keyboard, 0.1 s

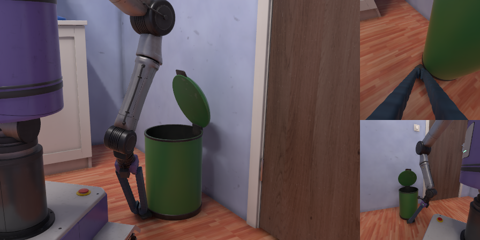R -168 733 1424, 8 87 49, 99 -1 -16, 0. Camera 777, 0 24 97, 100 0 0

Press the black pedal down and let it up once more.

> r4
